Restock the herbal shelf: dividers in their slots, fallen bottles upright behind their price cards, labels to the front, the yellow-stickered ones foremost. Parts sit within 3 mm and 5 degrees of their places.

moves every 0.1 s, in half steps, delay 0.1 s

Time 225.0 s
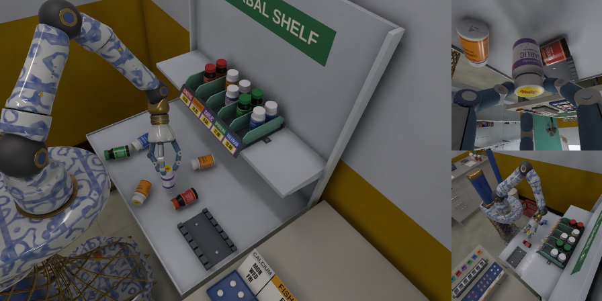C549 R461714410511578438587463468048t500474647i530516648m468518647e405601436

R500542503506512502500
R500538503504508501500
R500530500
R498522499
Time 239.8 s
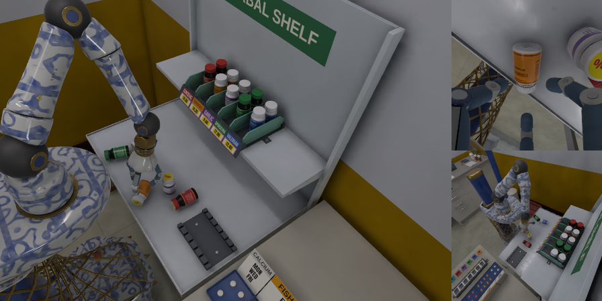C549 R440726402481597485574504433058t500463647i532518646m468519646e415593425

Re504500498
R500498500500500500500
hold
R500502497
R496506489
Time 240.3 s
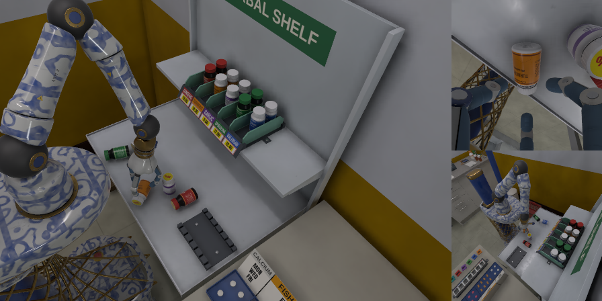C549 R440726401481597486573504432058t500463647i532518646m468519646e417593424

R491514477
R489526463
R487536459
R487542469
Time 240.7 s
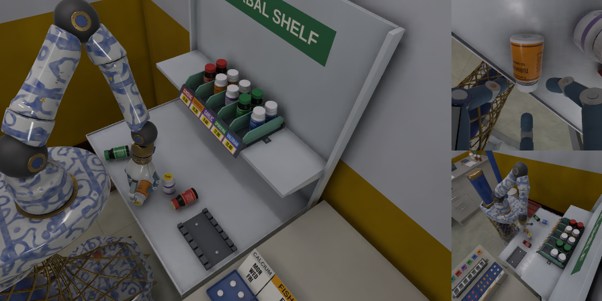C549 R438730396481597486573504432058t500463647i532518646m468519646e422595423

R488540483
R492532494
R496522499
hold
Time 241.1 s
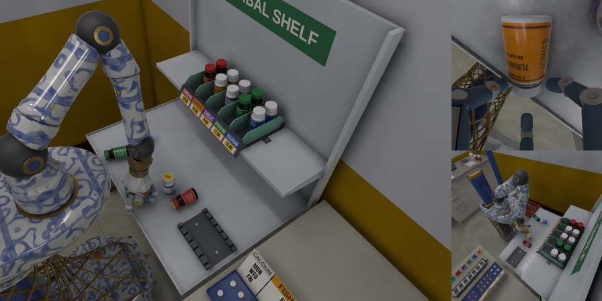C549 R436738392481597486573504432058t500463647i532518646m468519646e432600420

hold
hold
hold
R500500500t500504500i498499501
hold
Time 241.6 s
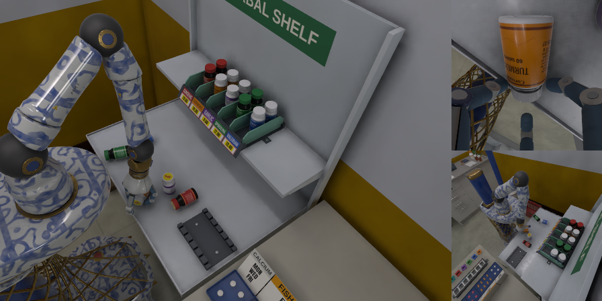C549 R435740392481597486573505432058t500463647i532518646m468519646e434601420

hold
Rt500504500i497498500
Rt500504500i497498500
Rt500504500i497498500
